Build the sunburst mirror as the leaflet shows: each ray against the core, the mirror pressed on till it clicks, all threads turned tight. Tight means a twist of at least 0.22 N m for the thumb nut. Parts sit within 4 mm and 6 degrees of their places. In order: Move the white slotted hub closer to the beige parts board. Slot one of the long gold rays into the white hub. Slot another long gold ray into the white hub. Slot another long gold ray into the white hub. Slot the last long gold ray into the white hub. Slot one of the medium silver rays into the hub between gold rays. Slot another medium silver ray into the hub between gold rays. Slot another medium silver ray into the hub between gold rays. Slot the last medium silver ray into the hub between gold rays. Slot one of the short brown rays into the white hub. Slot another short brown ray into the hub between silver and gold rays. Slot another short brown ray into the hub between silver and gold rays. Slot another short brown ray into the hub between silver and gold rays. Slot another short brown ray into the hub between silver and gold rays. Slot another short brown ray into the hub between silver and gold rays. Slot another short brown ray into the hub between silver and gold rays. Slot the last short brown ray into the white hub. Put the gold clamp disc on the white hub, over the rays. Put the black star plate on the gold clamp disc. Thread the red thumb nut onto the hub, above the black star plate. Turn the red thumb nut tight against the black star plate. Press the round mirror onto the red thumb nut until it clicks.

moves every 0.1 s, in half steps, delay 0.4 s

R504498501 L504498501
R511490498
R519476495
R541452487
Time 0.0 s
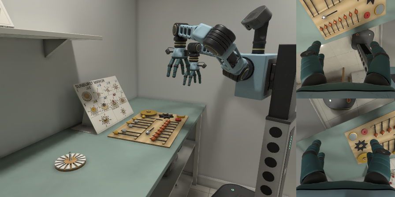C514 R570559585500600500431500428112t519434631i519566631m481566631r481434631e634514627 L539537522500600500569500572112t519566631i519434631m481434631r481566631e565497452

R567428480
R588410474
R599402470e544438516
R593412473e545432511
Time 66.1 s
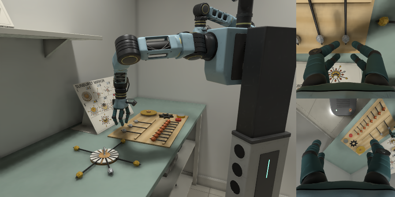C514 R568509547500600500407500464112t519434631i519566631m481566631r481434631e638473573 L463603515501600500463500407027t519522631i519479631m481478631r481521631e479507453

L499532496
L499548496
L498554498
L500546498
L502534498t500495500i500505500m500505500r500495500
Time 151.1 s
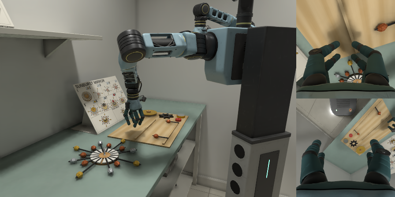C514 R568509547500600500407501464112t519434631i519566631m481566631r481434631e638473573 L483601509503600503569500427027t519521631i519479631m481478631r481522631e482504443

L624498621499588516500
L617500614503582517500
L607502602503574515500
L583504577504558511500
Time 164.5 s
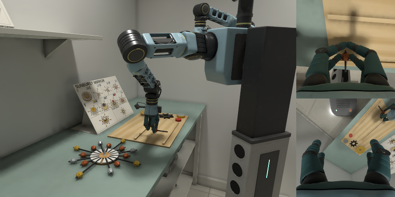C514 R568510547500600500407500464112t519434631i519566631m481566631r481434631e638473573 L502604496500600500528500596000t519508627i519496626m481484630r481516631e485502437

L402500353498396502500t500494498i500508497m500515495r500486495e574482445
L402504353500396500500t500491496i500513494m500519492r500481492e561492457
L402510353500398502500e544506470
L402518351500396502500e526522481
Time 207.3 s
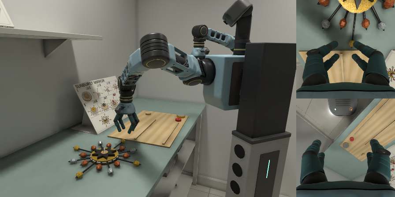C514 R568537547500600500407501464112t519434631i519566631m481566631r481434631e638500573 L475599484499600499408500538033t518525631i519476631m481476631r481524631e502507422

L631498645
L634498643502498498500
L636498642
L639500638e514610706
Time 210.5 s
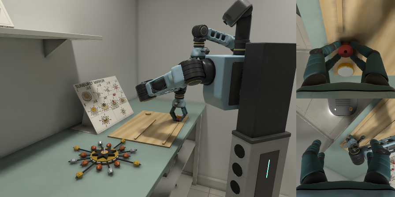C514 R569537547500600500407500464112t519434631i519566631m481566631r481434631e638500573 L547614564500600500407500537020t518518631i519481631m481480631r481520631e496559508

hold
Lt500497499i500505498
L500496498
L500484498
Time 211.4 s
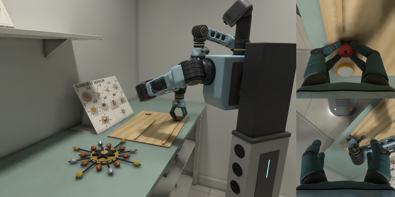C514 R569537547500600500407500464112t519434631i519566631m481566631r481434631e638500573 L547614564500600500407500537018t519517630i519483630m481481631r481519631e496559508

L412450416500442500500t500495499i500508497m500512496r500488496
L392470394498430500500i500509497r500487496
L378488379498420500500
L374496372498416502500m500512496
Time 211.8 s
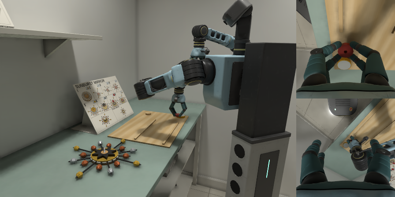C514 R569537547500600500407500464112t519434631i519566631m481566631r481434631e638500573 L545605562500600500405500532018t519517630i519483630m481481631r481519631e493556507

L374498368498414502500
L377498367498414502500
L379498365498414502500
L379498363498416500500
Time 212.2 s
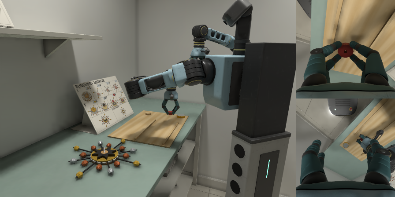C514 R568537547500600500407500464112t519434631i519566631m481566631r481434631e638500573 L527599546501600501400501493017t519517630i519484630m481481631r481518631e480548481

L382496362498416500500e558364346
L382496362498416500500e575376362
L384496360498414500500e586394382
L386496358500414502500e590412403
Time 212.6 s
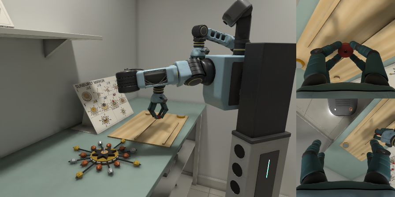C514 R568537547500600500407500464112t519434631i519566631m481566631r481434631e638500573 L510599528500600501411500454017t519517630i519484630m481482631r481518631e478536459

L389496357500414502500e586430423
L391496357500416502500e579446438
L393496356500416502500e568460452
L393498354498416500500e556474462
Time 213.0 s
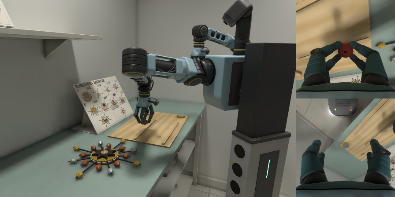C514 R568537547500600500407500464112t519434631i519566631m481566631r481434631e638501573 L491599507501600500440500420017t519517630i519484630m481482631r481518631e488515435

L396500352498416502500e542486471
L400504353498416500500e528496479
L408508360498422502500e515504487
L418514375498430502500
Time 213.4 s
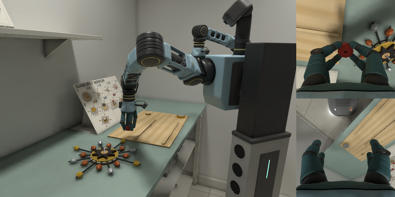C514 R568537547500600500407500464112t519434631i519566631m481566631r481434631e638500573 L474598484500600501483501401017t519517630i519484630m481482631r481518631e501505424

L437514403498446502500
L458514433500462502500
L477508461
L491504482500490502500
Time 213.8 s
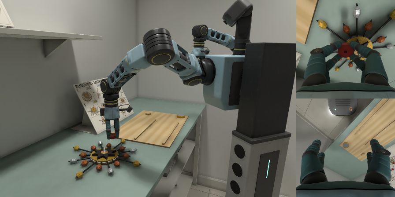C514 R568537547500600500407500464112t519434631i519566631m481566631r481434631e638500573 L457599462501600501528500404017t519517630i519484630m481482631r481518631e507504420

hold
hold
hold
L509500504498500502500
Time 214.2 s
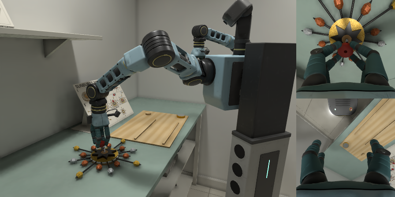C514 R568537547500600500407500464112t519434631i519566631m481566631r481434631e638500573 L448602448500600501552500414017t519517630i519484630m481482631r481518631e507505419

L519500510
L524500513
L526500513
L522500510
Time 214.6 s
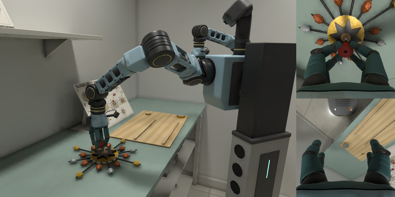C514 R568537547500600500407500464112t519434631i519566631m481566631r481434631e638500573 L448602448500600500553500415017t519517630i519484630m481482631r481518631e507505419

L517502505500500498500t499495498i501508497m501512495r501487495
L509502504i501508497m501512495r501487495
L506504501i501508497m501512495r501487495
L504506501i501508497m501512496r501487495
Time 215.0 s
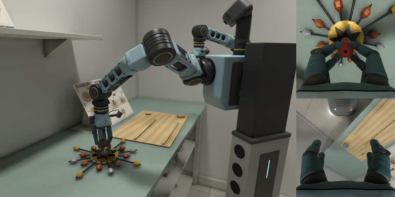C514 R568537547500600500407500464112t519434631i519566631m481566631r481434631e638500573 L451602450499600499553500415017t519517630i519484630m481482631r481518631e507504419

L502508498i501508497m501512496r501488495
L502508498i501508497m501512496r501488495
L502508498i501508498m501512496r501488496
L502508500i501508498m501513496r501488496
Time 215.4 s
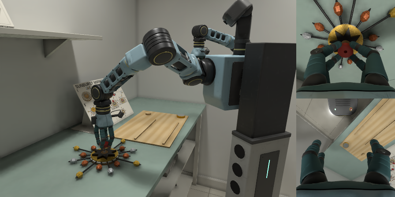C514 R568537547500600500407500464112t519434631i519566631m481566631r481434631e638500573 L453603451500600499553499415017t519516630i519484630m481481630r481518630e507503420

L502506500i501508497m501512496r501488496
L502504500i501508497m501513496r501488496
Li501508497m501513496r501488496
Li501508497m501513496r501488496
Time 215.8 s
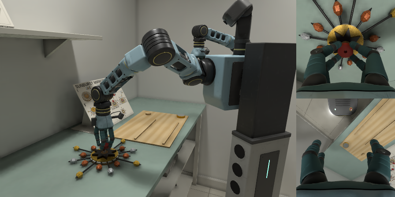C514 R568537547500600500407500464112t519434631i519566631m481566631r481434631e638500573 L453604450500600499553499415017t519516630i519483630m481481630r481518630e507504420

Li501508497m501512496r501487496
Li501508498m501512496r501487496
Li501508498m501513496r501487496
Li501508497m501513495r501487495
L502500498i501508497m501513496r501487496
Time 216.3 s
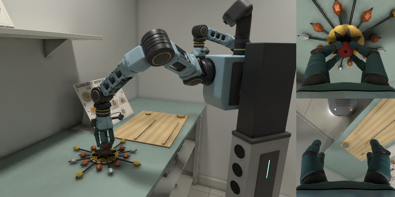C514 R568537547500600500407500464112t519434631i519566631m481566631r481434631e638500573 L453605451500600499553499415017t519516630i519484630m481481630r481518630e506504420

L502506498i501508497m501513496r501487496e499510496
L502512498i501508497m501512496r501487496
L502514498i501508497m501513495r501487495
L502514498i501508497m501513495r501487495
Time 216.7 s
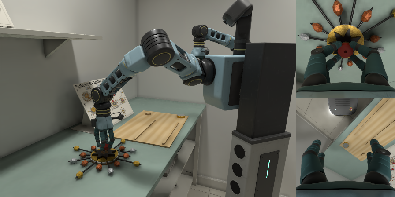C514 R568537547500600500407500464112t519434631i519566631m481566631r481434631e638500573 L453605451500600499553499415017t519516630i519484630m481481631r481518630e506504420

L502512500i501508497m501513495r501487495
L502510500500504502500i501508497m501512496r501487495
L502506498500522500500i501508497m501512496r501488496
L502504498502548500500i501508498m501512496r501488496
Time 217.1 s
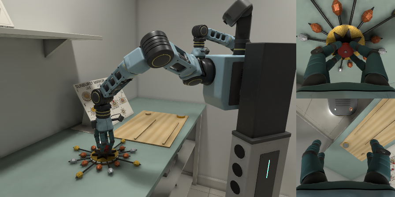C514 R568537547500600500407500464112t519434631i519566631m481566631r481434631e638500573 L453607450500600499553499415017t519516630i519484630m481482631r481518631e506506420

L502504498500586500500i501507497m501512496r501487495e504516491
L502504498500620500500i501507497m501512496r501487495
L502504498500642500500i501508497m501512496r501487495
L502502498500654500500i501508497m501512496r501488496e506518489
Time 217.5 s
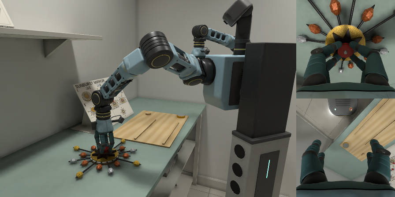C514 R569537547500600500407500464112t519434631i519566631m481566631r481434631e638500573 L453608450500600499548500412016t519516630i519484630m481482631r481518631e505506420

L502502498500658500500i501507498m501512496r501488496
L502502498498658500500t499496499i501507498m501512496r501487496e504524489
L502502498498658500500i501507498m501512496r501488496
L502502500498658500500i501508497m501512495r501487495
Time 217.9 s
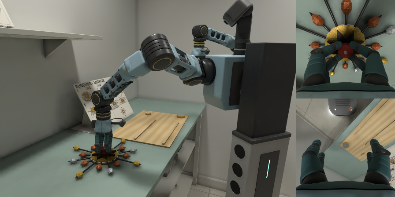C514 R569537547500600500407500464112t519434631i519566631m481566631r481434631e638500573 L453609450499600500489500401016t519516630i519484630m481482630r481518630e506508419

L502502500500660500500i501507498m501512496r501487496e503516493
L502502500500660500500i501507498m501512496r501488496
L502502500500660500500i501507498m501512496r501487496e503518493
L502502500498660500500i501507498m501512496r501487496
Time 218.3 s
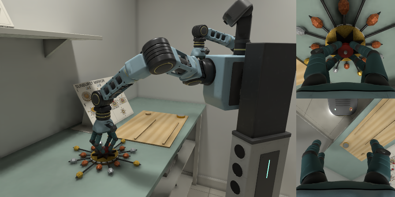C514 R568537547500600500407500464112t519434631i519566631m481566631r481434631e638500573 L453609450500600500418500443016t518516630i519484630m481482630r481518630e507511417

L502504500498660500500i501507498m501512496r501487496e501518494
L502504500500658500500i501507497m501512496r501487495
L502504500500658500500i501507497m501512496r501487495
L504502501500658500500t500496499i501507497m501512496r501487495e503512494
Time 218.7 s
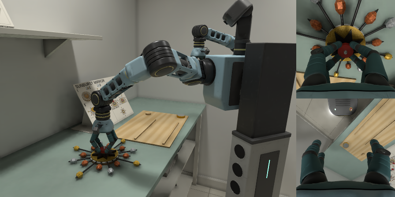C514 R568537547500600500407500464112t519434631i519566631m481566631r481434631e638501573 L452609450500600500403500525016t518517630i519484630m481482630r481518630e508513416

L504502501500660502500i501507498m501512496r501488496
L504502501500660500500i501507498m501512496r501488496e503514494
L504502501500660500500i501508498m501512496r501488496
L504502501500660500500i501508498m501512496r501488496e503512496
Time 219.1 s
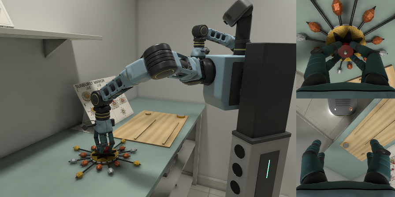C514 R569537547500600500407500464112t519434631i519566631m481566631r481434631e638500573 L452609450500600500455500589016t518516630i519484630m481482630r481518630e508515415

L504502501500660500500i501508497m501512496r501488496
L504502499500660500500i501508497m501512496r501488496e503512496
L504502499500658500500i501508497m501512496r501488496
L504502499500656500500i501508497m501512496r501488496e503508496
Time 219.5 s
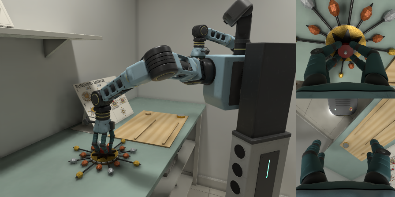C514 R568537547500600500407500464112t519434631i519566631m481566631r481434631e638500573 L452609451500600500538500592016t519516630i519484630m481482630r481518630e509516414

L504502499500638500500i502508497m501512496r501488496
L504502499500612500500i502508497m502512496r502488496
L504502499500574500500i502508497m502512496r502488496e500508498
Li502508497m502512496r502488496
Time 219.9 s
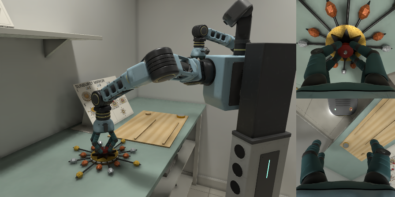C514 R568537547500600500407500464112t519434631i519566631m481566631r481434631e638501573 L452609451500600500595500531016t519516630i519484630m481482630r481518630e509518414

Li502508497m502512496r502488496
L502502498i502508497m502512496r502488496
Li502508497m502512496r502488496
Li502508497m502512496r502488496
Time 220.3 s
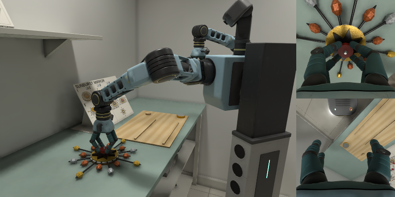C514 R568537547500600500407500464112t519434631i519566631m481566631r481434631e638501573 L453609451500600500597500474016t519516630i519484630m481482630r481518630e509518413

Lt499497499i501506498m501510497r501490497
L502496498t500499500i501502499m501504499r501496499
L502490498500498500500t500501500i500499500m500499500r500501500
L502490498500478500500t500503500i500497500m500497500r500503500
L502490498500452500500t500504500i500497500m500496500r500504500
L502492498500412500500i500497500e500498500
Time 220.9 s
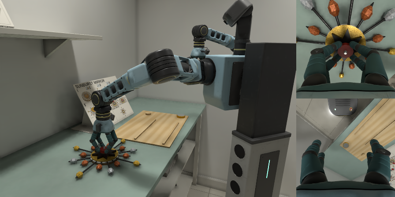C514 R569537547500600500407500464112t519434631i519566631m481566631r481434631e638500573 L453609451500600500596500470016t519516630i519484630m481482630r481518630e510519413

L502496498500378500500r500501500e498498502
L502498498500352500500
L502500498500342500500t500502500i500498500
L502498498500338500500i500497500r500501500e497492504
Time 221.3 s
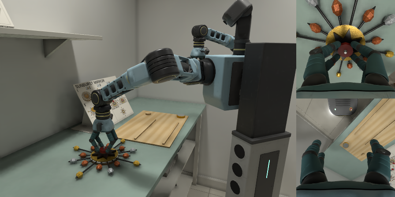C514 R568537547500600500407501464112t519434631i519566631m481566631r481434631e638500573 L452608451500600500599500484023t519520630i519481630m481478631r481522631e510518413

L502498500500336502500
L502498498500336502500t500501501i500498501
L502498498500336500500t500501501e497492504
L502498498502336500500m500499501
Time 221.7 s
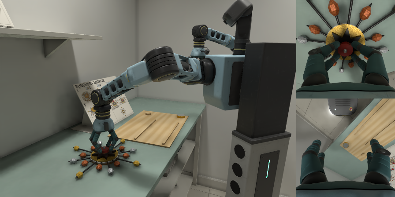C514 R568537547500600500407500464112t519434631i519566631m481566631r481434631e638500573 L452608450500600500582500558027t519522630i519479630m481477631r481523631e509517413

L502500500502336500500e497494504
L502500500500336500500m500499500
L502498500500338500500t500501500e495492505
L502498498500338500500
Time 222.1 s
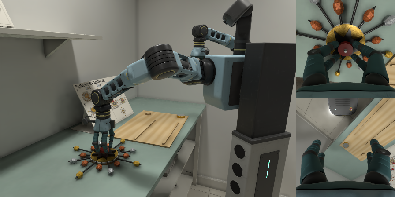C514 R568537547500600500407500464112t519434631i519566631m481566631r481434631e638500573 L452607450500600500507500600031t519523631i519476631m481477631r481523631e509515414

L502498498500336500500e495492505
L502498498500336500500
L502498498500336500500
L502498500500336500500e494486509
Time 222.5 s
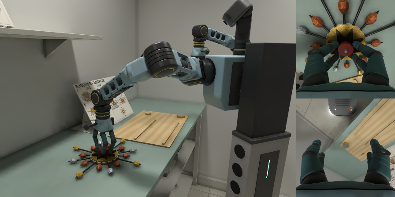C514 R568537547500600500407500464112t519434631i519566631m481566631r481434631e638501573 L452608450500600500427500568032t519524631i519476631m481476631r481524631e508514415

L502498500500336500500
L504498501502336500500e494488509
L502500498500336500500
L502500498500336500500e492486511
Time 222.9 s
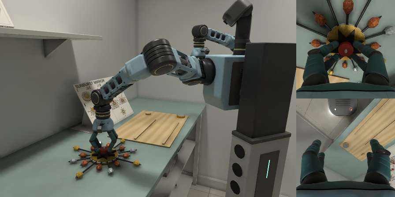C514 R568537547500600500407500464112t519434631i519566631m481566631r481434631e638500573 L452608450500600500401500486032t519524631i519476631m481476631r481524631e508512416

L502498498500340500500
L502498498502360500500
L502498498502386500500t500495500i500505500m500504500r500496500e497490507
L502498498502424500500t500488500i500512500m500511500r500489500
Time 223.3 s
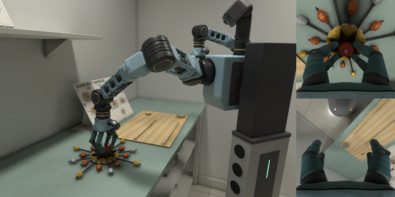C514 R568537547500600500407500464112t519434631i519566631m481566631r481434631e638501573 L452608450500600500448500414032t519524631i519476631m481476631r481524631e507509418

L502498498m500511500
Lt500497499i500505498m500504499r500496499
Lt500497498i500507497m500508497r500493497
Lt500495497i500509496m500510496r500491496
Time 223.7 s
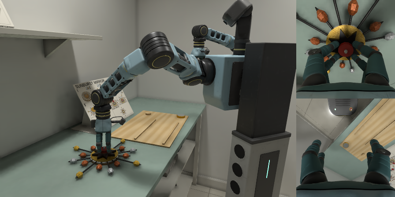C514 R568537547500600500407500464112t519434631i519566631m481566631r481434631e638500573 L453608450500600500520500402027t519522631i519478631m481477631r481522631e506506419

hold
L502500500
L502504500500502500500
L502504500500522500500
L502502498500550500500m500509496r500491496
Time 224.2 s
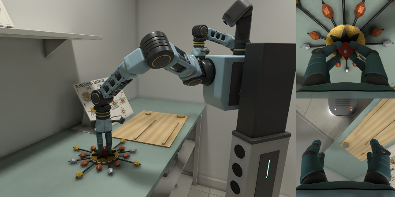C514 R568537547500600500407500464112t519434631i519566631m481566631r481434631e638501573 L452608450500600500531500405014t519515630i519485630m481483631r481517630e506506420

L502502498500590500500t499495498i500510496m500511496r500489496e501514492
L502502498498624500500t499494497i500511495m500512495r500487495
L502502498498648500500t499493497i500512495r500486495e507518487
L502502500498660500500
L502502500500664500500e507522487
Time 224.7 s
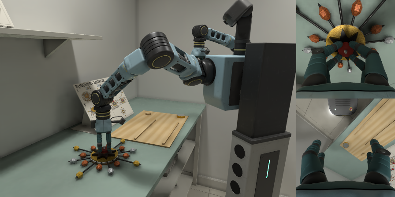C514 R568537547500600500407500464112t519434631i519566631m481566631r481434631e638501573 L452608450500600500511500401014t519515630i519485630m481484630r481517630e506507419

L502502500500664500500
L502502500500666500500e506520489
L502502500500666502500
L502502500500666502500e506518491
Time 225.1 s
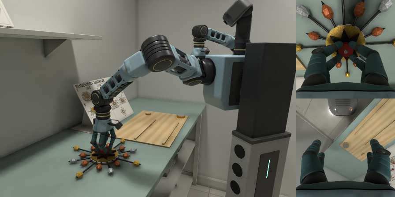C514 R568537547500600500407500464112t519434631i519566631m481566631r481434631e638500573 L452608450500600500444500417013t519515630i519486630m481484630r481517630e506509418

L502502500500666500500
L504502501498666500500e503518493
L504502501498666500500
L504502501500666500500
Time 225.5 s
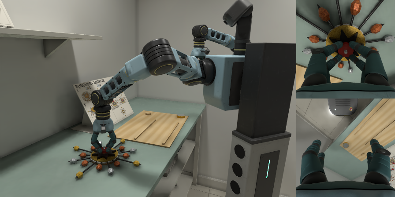C514 R568537547500600500407500464112t519434631i519566631m481566631r481434631e638501573 L452608450500600500400500491013t519515630i519486630m481484630r481517630e507512416

L504502501500666500500e503512494
L504502501500666500500
L504502501500666500500e503518493
L504502501500666500500
